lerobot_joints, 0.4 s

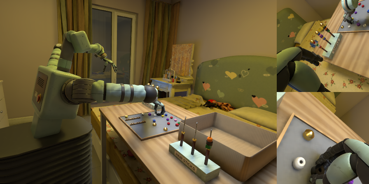R joints 91 48 -77 79 80 -98 124, 682 -208 801, 0 -1 -100, 79 -61 0, 18, tips 13 22 105, 18 52 106, 4 53 105. L joints -15 135 46 96 153 -63 6, 530 241 1078, 0 0 -100, -77 64 0, 81, tips 13 10 103, 18 -89 104, 3 -90 105. Torso joints 137. Base. Camera -140 -858 1209, 66 71 -23, 74 -67 5
{"right_j1.pos": 91.5, "right_j2.pos": 48.1, "right_j3.pos": -77.1, "right_j4.pos": 78.7, "right_j5.pos": 80.0, "right_j6.pos": -97.7, "right_j7.pos": 123.9, "right_grip.pos": 23, "right_thumb_x.pos": 12.7, "right_thumb_y.pos": 21.7, "right_thumb_z.pos": 104.6, "right_index_x.pos": 18.3, "right_index_y.pos": 52.4, "right_index_z.pos": 105.5, "right_middle_x.pos": 3.6, "right_middle_y.pos": 52.7, "right_middle_z.pos": 105.0, "left_j1.pos": -14.7, "left_j2.pos": 135.1, "left_j3.pos": 45.6, "left_j4.pos": 95.6, "left_j5.pos": 153.5, "left_j6.pos": -63.3, "left_j7.pos": 6.3, "left_grip.pos": 100, "left_thumb_x.pos": 12.8, "left_thumb_y.pos": 10.3, "left_thumb_z.pos": 103.3, "left_index_x.pos": 17.8, "left_index_y.pos": -89.0, "left_index_z.pos": 104.3, "left_middle_x.pos": 3.4, "left_middle_y.pos": -89.5, "left_middle_z.pos": 105.2, "t1.pos": 137.4, "forward.pos": 0.0, "left.pos": 0.0, "turn_left.pos": 0.0}

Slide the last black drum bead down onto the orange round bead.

{"right_j1.pos": 92.3, "right_j2.pos": 48.9, "right_j3.pos": -76.6, "right_j4.pos": 79.3, "right_j5.pos": 81.5, "right_j6.pos": -98.7, "right_j7.pos": 123.7, "right_grip.pos": 3, "right_thumb_x.pos": 13.2, "right_thumb_y.pos": 29.7, "right_thumb_z.pos": 103.3, "right_index_x.pos": 17.3, "right_index_y.pos": 46.7, "right_index_z.pos": 104.3, "right_middle_x.pos": 3.6, "right_middle_y.pos": 50.4, "right_middle_z.pos": 105.1, "left_j1.pos": -14.7, "left_j2.pos": 135.1, "left_j3.pos": 45.6, "left_j4.pos": 95.6, "left_j5.pos": 153.5, "left_j6.pos": -63.3, "left_j7.pos": 6.3, "left_grip.pos": 100, "left_thumb_x.pos": 12.8, "left_thumb_y.pos": 10.3, "left_thumb_z.pos": 103.3, "left_index_x.pos": 17.8, "left_index_y.pos": -89.0, "left_index_z.pos": 104.3, "left_middle_x.pos": 3.4, "left_middle_y.pos": -89.5, "left_middle_z.pos": 105.2, "t1.pos": 137.3, "forward.pos": 0.1, "left.pos": 0.0, "turn_left.pos": 0.0}
